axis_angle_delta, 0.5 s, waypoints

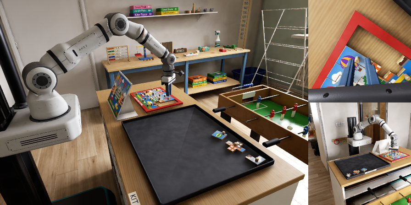R 706 174 63, 0 0 -100, -76 -65 0, 19. Base. Camera 235 -860 536, 30 85 -42, 93 -36 -5

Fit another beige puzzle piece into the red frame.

position: 2.8 -20.2 1.2; rotation: -0.62 -0.49 -0.62 7.0; gripper: 2.8
base: 0.0 0.0 0.0
